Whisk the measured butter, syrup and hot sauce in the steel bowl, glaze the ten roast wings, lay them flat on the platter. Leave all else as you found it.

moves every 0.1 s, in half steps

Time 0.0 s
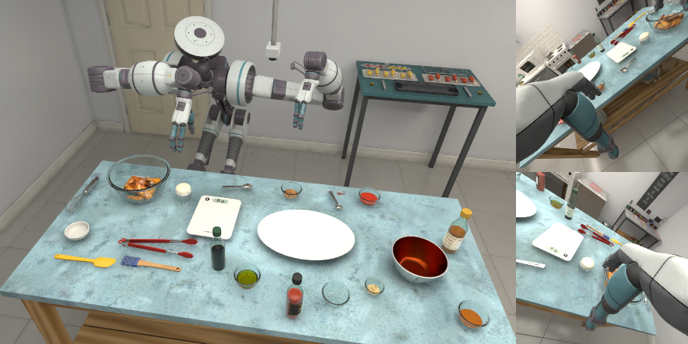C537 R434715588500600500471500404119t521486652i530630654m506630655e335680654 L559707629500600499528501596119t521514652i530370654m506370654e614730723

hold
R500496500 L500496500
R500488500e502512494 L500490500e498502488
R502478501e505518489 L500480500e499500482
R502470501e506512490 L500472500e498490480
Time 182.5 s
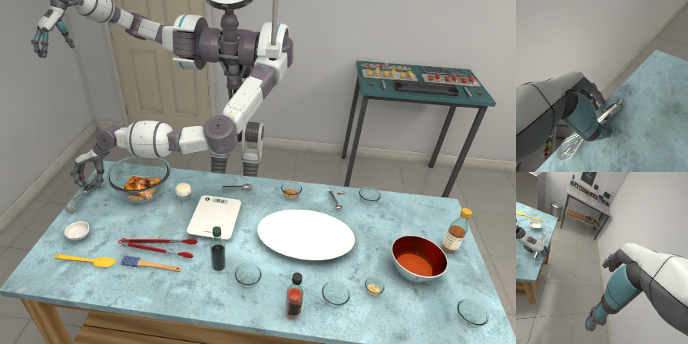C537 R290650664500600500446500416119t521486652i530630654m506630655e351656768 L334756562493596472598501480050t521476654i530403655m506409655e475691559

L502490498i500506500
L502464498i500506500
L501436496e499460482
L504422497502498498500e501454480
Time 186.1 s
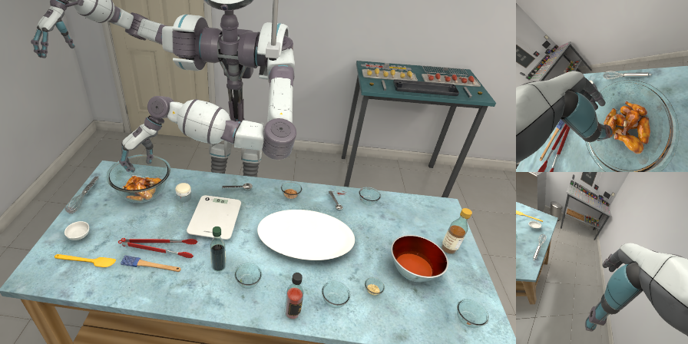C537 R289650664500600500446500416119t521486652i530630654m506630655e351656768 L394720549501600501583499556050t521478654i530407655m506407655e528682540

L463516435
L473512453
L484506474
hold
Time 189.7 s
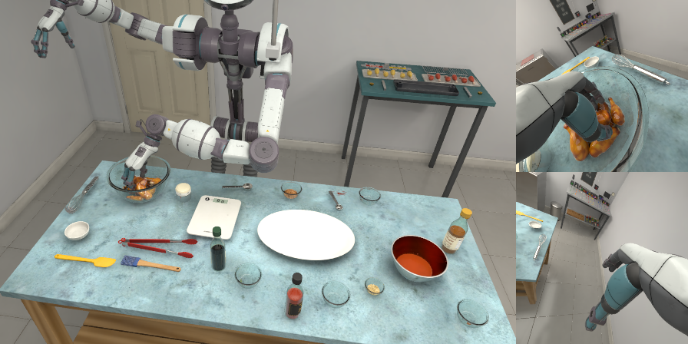C537 R290650664500600500446500416119t521486652i530630654m506630655e351656768 L385749561484599505541502591054t522478654i530400655m506408654e516709554

Lt500496499m500505500
Lt500495499m500505500
Li500505500m500505500
Lt499497500m500505500
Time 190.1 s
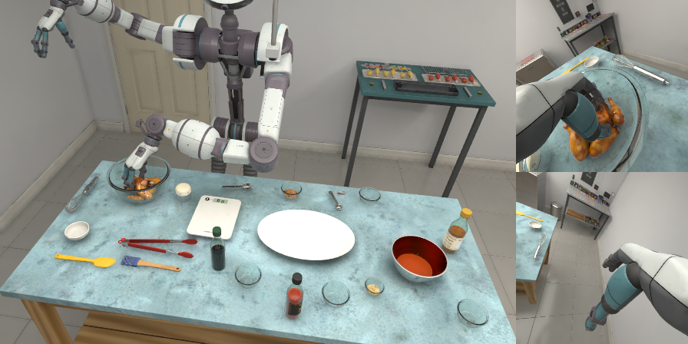C537 R290650664500600500446500416119t521486652i530630654m506630655e351656768 L385749561484599506541502591047t522474653i530400655m506414654e516709554

Lt499497500i500501500m500505500
Lm500505500
Lt499500500m500501500
Lt500497500i499504500
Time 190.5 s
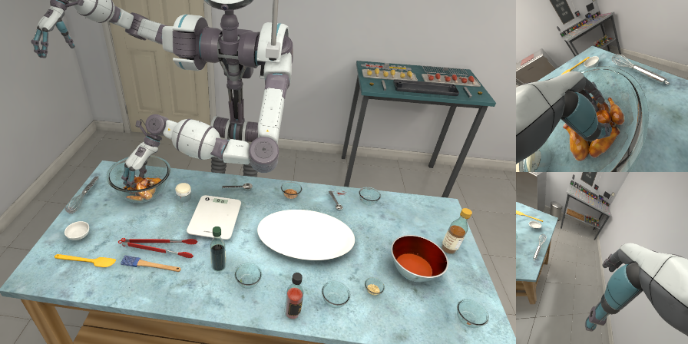C537 R290650664500600500446500416119t521486652i530630654m506630655e351656768 L385749561484599506541501591045t522474653i530399655m506417655e516710554

Lt500493499i499507500m500501499
Lt500491499i499508500m500502499
hold
Li500509499m500505499
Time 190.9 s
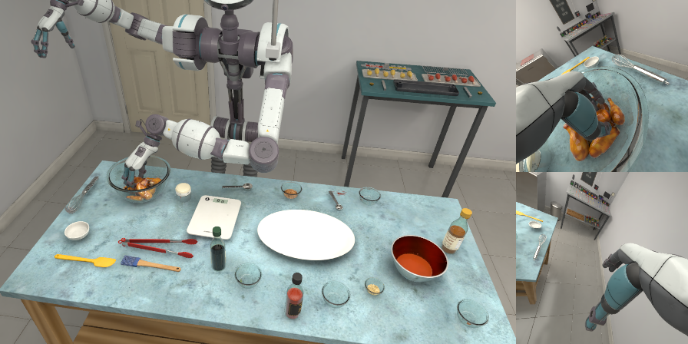C537 R290650664500600500446500416119t521486652i530630654m506630655e351656768 L385749561484599506541501591042t522471653i530401655m506416655e516709554

L500506502t499493499
L501502504
L499496506m500506498
L498484512t499492498
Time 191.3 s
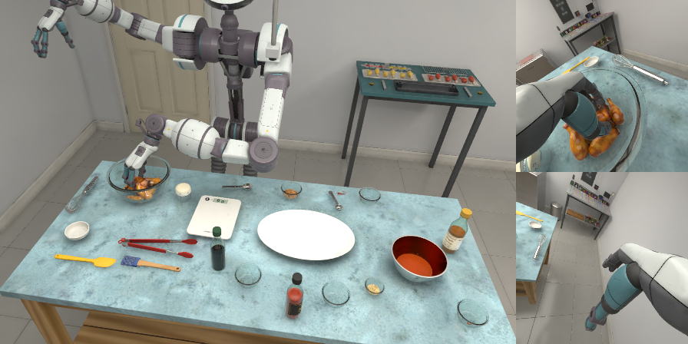C537 R290650664500600500446500416119t521486652i530630654m506630655e351656768 L385748562484599506541501591038t522470653i530407654m505416655e516709554

L495466519t499492498m501507498e481484495
L498444512499500496500t499496499m501506499e478470487
L504424497497500494500i500499500e479456479
L517418477497500490500e490450473
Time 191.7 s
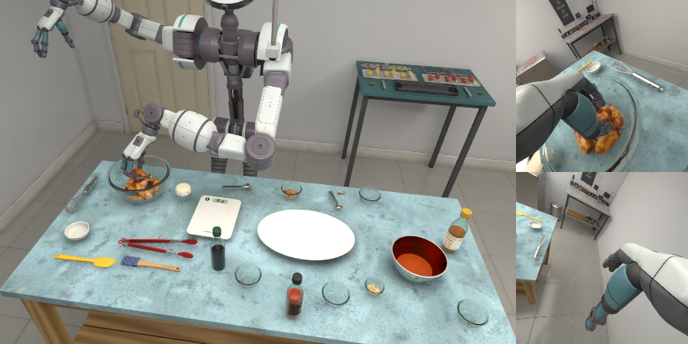C537 R289650664500600500446500416119t521486652i530630654m506630655e351656768 L385736563487599505541501591037t523470653i530409654m506417655e513705552

L531418463497500490500t498494499i499500500m500506498e506448469
L550432451496500488500t499493499i500502500e528452470
L565452444497500490500t499492499m500507498e551460473
L567468448497500492500e560470480
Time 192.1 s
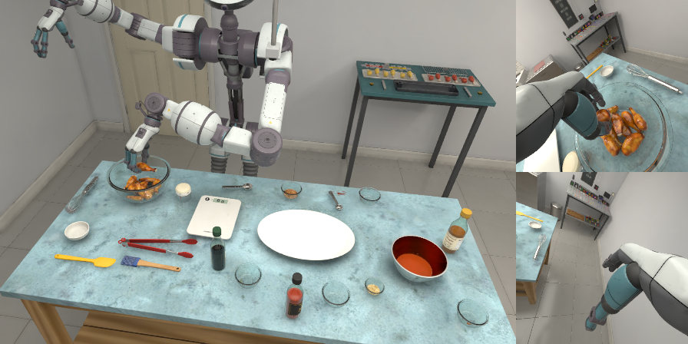C537 R289650664500600500446500416119t521486652i530630654m506630655e351656768 L395723553493600502541501591036t523469653i530410654m505417655e517695546

L558482455499500494500t498493499i500501500e555480486
L538488470499500496500t498496499i500499500e535488491
L516496486t498497499i500498500m501506498e516494496
hold
